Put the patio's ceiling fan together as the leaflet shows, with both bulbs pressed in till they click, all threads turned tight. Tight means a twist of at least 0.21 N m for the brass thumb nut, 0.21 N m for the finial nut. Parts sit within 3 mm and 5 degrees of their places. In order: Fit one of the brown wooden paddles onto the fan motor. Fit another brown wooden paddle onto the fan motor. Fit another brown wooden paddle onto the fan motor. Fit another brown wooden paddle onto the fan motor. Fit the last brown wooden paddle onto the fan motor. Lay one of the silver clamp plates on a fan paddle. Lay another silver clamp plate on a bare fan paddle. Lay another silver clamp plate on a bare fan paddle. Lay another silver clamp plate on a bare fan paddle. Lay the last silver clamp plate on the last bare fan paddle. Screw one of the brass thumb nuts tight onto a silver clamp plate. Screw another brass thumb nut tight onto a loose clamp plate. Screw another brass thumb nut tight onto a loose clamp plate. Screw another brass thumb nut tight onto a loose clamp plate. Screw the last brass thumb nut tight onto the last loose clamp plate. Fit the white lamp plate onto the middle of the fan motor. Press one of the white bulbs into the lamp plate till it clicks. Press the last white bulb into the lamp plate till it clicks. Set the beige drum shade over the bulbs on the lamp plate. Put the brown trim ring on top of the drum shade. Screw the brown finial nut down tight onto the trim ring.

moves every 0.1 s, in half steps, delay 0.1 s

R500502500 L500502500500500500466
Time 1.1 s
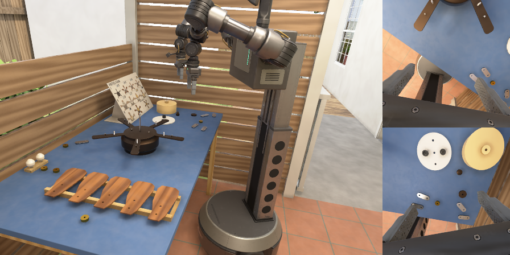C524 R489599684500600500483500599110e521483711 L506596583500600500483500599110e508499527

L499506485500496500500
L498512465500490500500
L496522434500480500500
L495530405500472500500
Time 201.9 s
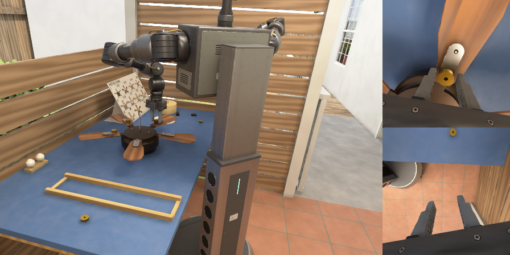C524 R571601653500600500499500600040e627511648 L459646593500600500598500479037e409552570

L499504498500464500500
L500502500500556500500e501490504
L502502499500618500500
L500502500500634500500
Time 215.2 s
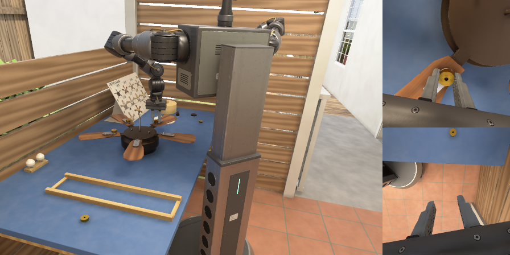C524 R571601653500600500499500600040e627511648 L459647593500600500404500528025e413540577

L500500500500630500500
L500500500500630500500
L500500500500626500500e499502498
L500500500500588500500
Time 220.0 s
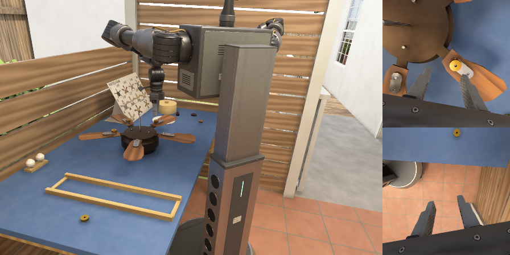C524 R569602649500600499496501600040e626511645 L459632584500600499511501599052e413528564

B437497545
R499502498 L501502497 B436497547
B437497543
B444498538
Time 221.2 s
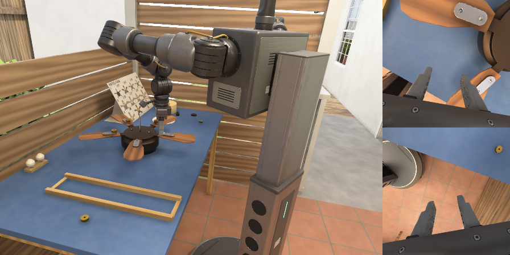C524 R556601615499600500468499595040e605511631 L468630523499600500483500599052e425527492

B559504568
B562504568
B557503560
B550503554
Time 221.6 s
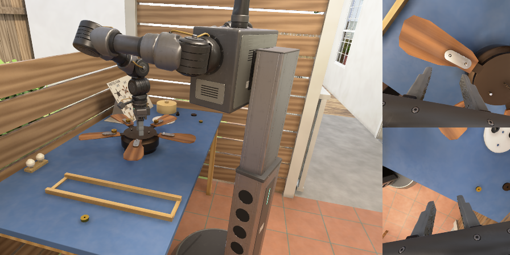C524 R515601625500600500453500588040e568511647 L444632519500600499467501595052e411528483

B538502542
L506498498 B523501525
hold
R512498498 L509498501
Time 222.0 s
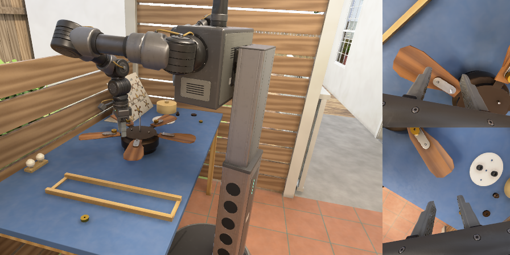C524 R484601629501600500443500582040e534511657 L427632515501600499456501590052e399528474

L509498501501500502500
L504500501
hold
hold
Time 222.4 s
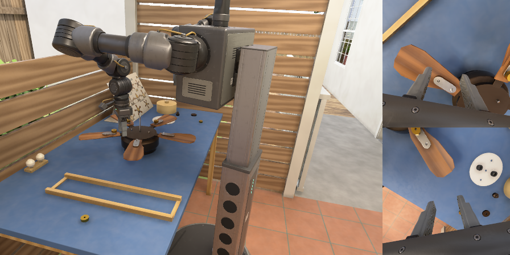C524 R486601628500600500443500582040e535511657 L429631515500600500456500590052e399528474

hold
hold
hold
hold
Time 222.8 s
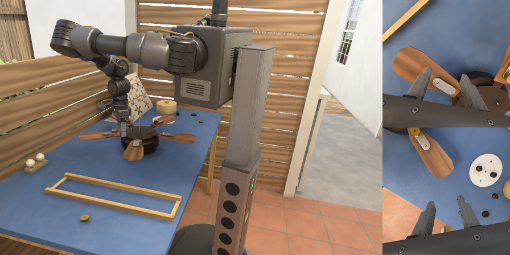C524 R485601628500600500443500582040e535511657 L428631515500600500456500590052e399528474

hold
L495510479500494500500
L493516456500488500500
L489526425500480500500
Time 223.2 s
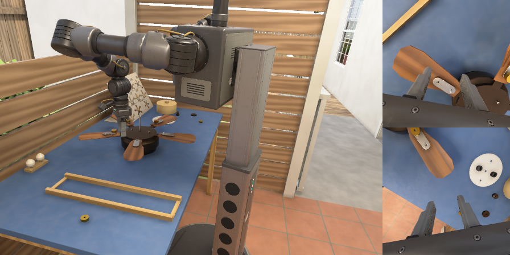C524 R485601629500600500443500582040e535511657 L428632514500600500455500589052e399528473

L486532405500474500500
L482538388500468500500e489544375
L482540381500466500500e496548360
L482542379500466500500e507544354
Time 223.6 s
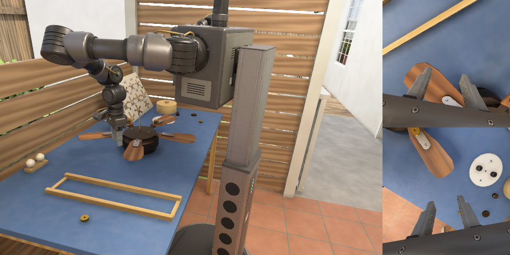C524 R486601629500600500443500582040e535511657 L425637498500600500441500581052e396533456

L484542379500466500500e523546351
L484542379500466500500e535540350
L484542379500464500500
L480542380500464500500
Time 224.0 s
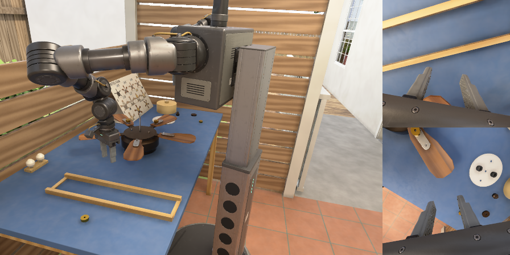C524 R486601628500600500443500582040e535511657 L422644475501600500424500565052e400543428

L482542379500466500500e565520368
L482540379498466501500e570516377
L482540379499466503500e574510388
L482540379501464502500e571496404
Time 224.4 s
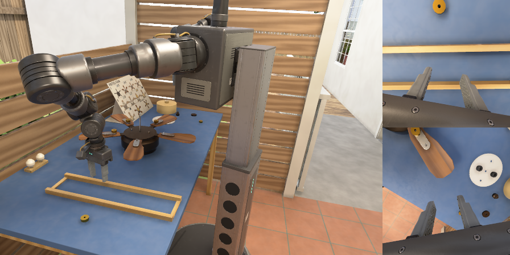C524 R486601628500600500443500582040e535511657 L418652452501600500411501546052e411546402

L483542383500466500500
L484546398500472500500
L488552422500478500500
L493552456
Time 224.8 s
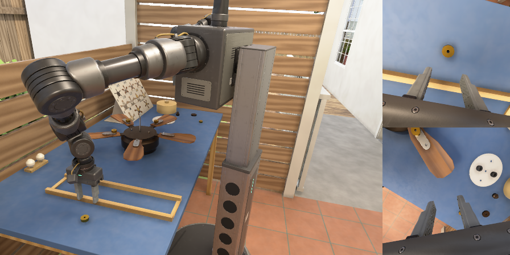C524 R486601628500600500443500582040e535511657 L415660429500600500403501526052e423546387

L496548482500494500500
L499532498
hold
hold
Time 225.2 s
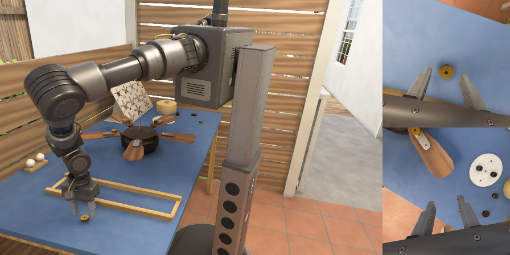C524 R486601628500600500443500582040e535511657 L414669423501600500402501520052e423549387

hold
hold
L499512503
L499522503
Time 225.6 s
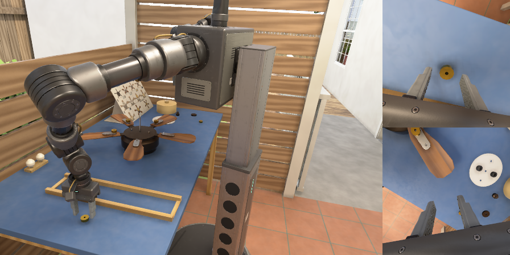C524 R486601628500600500443500582040e535511657 L414669424500600500402500520052e423549387

L499530503
L500526500501500502463
L500518500
hold
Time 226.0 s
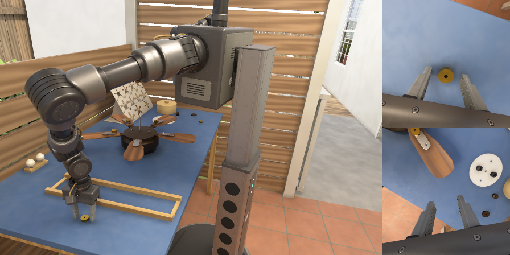C524 R486601628500600500443500582040e535511657 L414673424500600500402500520052e422552389

hold
hold
hold
L500498500
L500478500
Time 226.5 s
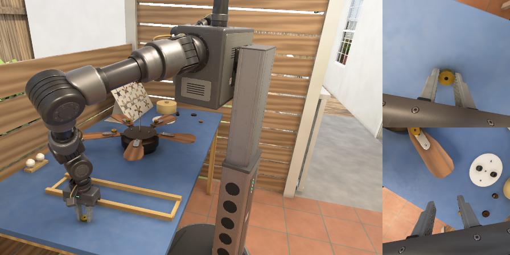C524 R486601628500600500443500582040e535511657 L414674424500600500402500520026e422552389

L501456504500496500500
L505438526500474500500
L511434549499448498500
L515440575499420498500
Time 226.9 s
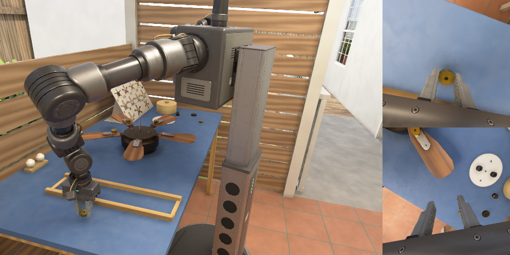C524 R486601628500600500443500582040e535511657 L414667425499600500401499515026e424549387

L518450589499404498500
L519456599500394500500
L522458600500390500500e448504569
L521458598500390500500
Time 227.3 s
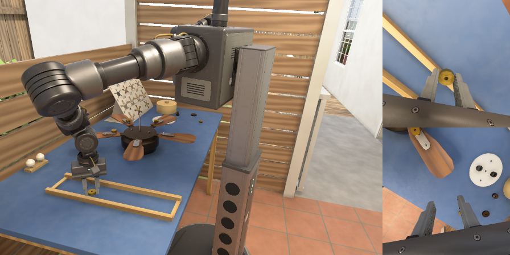C524 R486601628500600500443500582040e535511657 L418656441500600500409500458026e419548392

L521458597500392500500
L521458598500390500500
L522458600499390498500
L522464600499390498500e449494617
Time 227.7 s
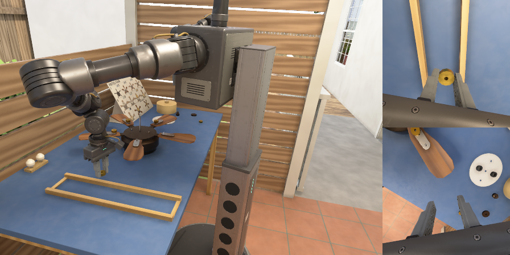C524 R486601628500600500443500582040e535511657 L422646462499600500467500405026e406549412

L521470598498392501500e453492622
L522478602500390500500e462490629
L521482605500390500500e468480636
L522490607500390500500e478482639
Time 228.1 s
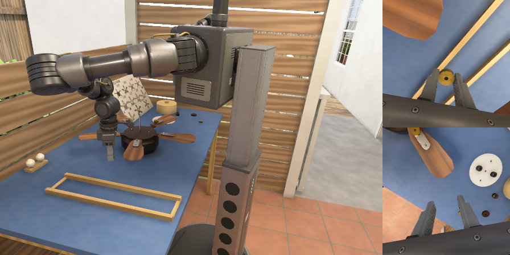C524 R486601628500600500443500582040e535511657 L426641479500600500528500404026e400548430

L522496607500390500500e488490631
L524502606500390500500e498498623
L524502606502390499500e506488623
L524502606502392499500e513488618
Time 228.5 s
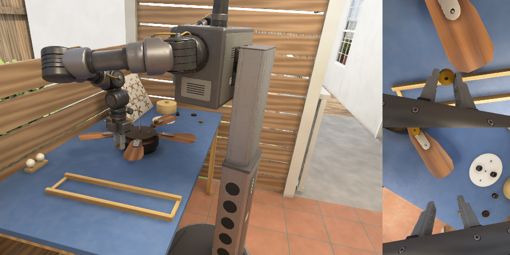C524 R486601628500600500443500582040e535511657 L430640502500600499589500454026e397545461

L523502604500394500500e518496608
L522500602500398500500
L522502594500404500500
L515502573502424499500e523500566
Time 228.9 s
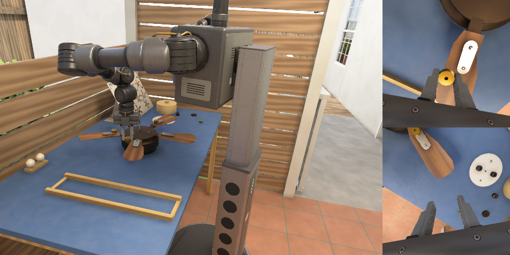C524 R486601628500600500443500582040e535511657 L434640519500600499599500514026e400545477

L511502551502446499500e518484553
L505500526503472501500e508478529
L503500509500488500500
hold
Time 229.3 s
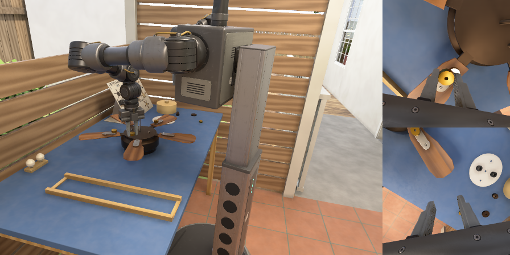C524 R486601629500600500443500582040e535511657 L437639531500600500586500551026e404544488

hold
hold
L514508497
L528512497
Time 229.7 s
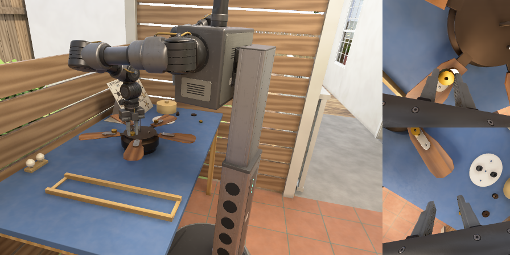C524 R486601628500600500443500582040e535511657 L437639531500600500586500552026e404544488

L533518497
L521522499
L508522499
L502520499
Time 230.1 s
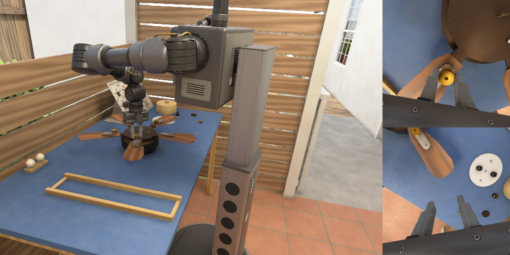C524 R486601628500600500443500582040e535511657 L442643531500600500586500552026e405547490

L499516498
L500516500501508502500
L497512499501548502500
L496506499501592502500e501484508
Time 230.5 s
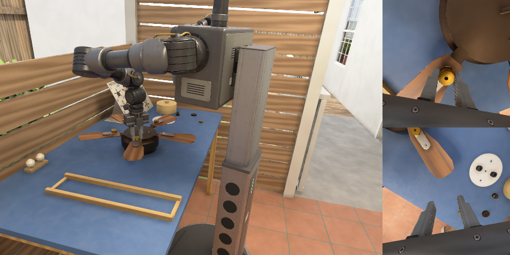C524 R486601628500600500443500582040e535511657 L442645530500600500587500549026e405549490

L497504499500622500500
L499504498500632500500
L499504498500634500500e503474514
L502504499500632500500
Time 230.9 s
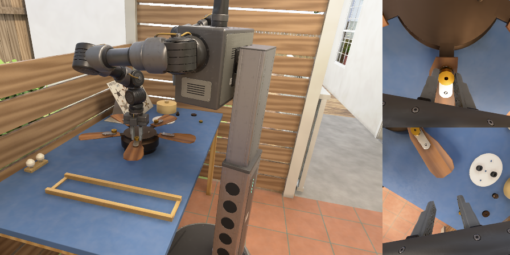C524 R486601628500600500443500582040e535511657 L442645530500600500596500473026e406546492

L503504501500632500500
L501504502500632500500e506474517
L501504502500634500500
L499504503500632500500
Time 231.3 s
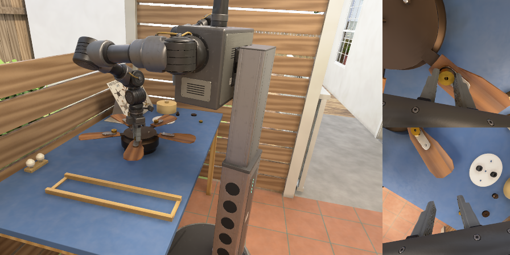C524 R486601628500600500443500582040e535511657 L442645530500600500542500409026e406542495

L498504501500630500500e508476516
L497504499500632500500e501490504
L499504498500630500500
L501504496500632500500
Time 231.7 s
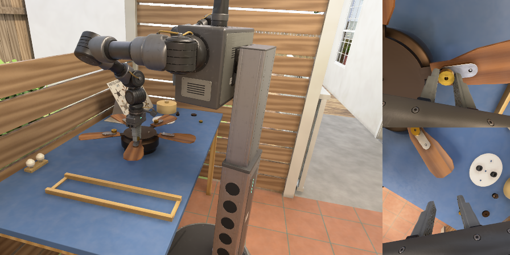C524 R486601629500600500443500582040e535511657 L442646531500600500457500410026e408538497

L501504497500630500500e499504498
L499504498500632500500
L499502498500632500500e499504496
L499502498500632500500e499502498
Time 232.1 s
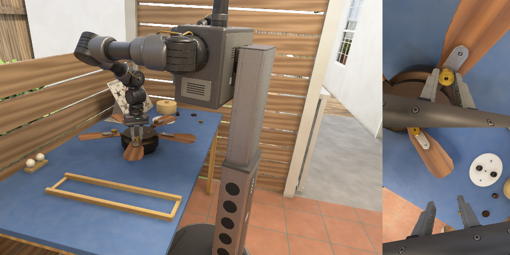C524 R486601629500600500443500582040e535511657 L442646531500600500404500473026e407538497

L499502498500634500500
L499502498500632500500e500496500
L499502498500632500500e503498503
L499502498500632500500
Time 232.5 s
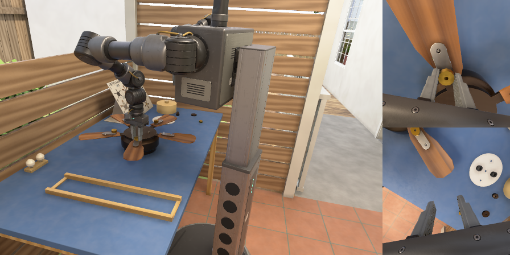C524 R486601629500600500443500582040e535511657 L442646531500600500417500556026e408538497

L499502498500634500500e499504496
L499502498500632500500
L497502499500630500500
L497502499500624500500
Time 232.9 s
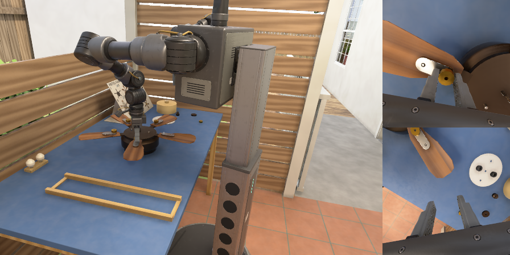C524 R486601629500600500443500582040e535511657 L442646531500600500489500599026e407538497

L497502499500584500500
L497502499500538500500
hold
hold
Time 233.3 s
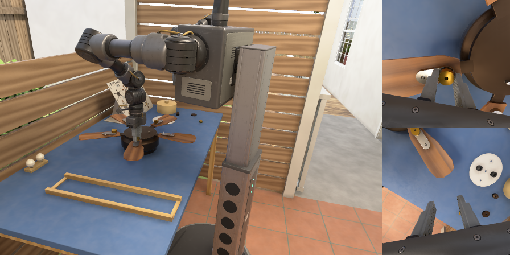C524 R486601629500600500443500582040e535511657 L442646530500600500536500593026e408535499

hold
L497502499500452500510
L497502499500402500500
L497502499500370500500
L500504500500368500500
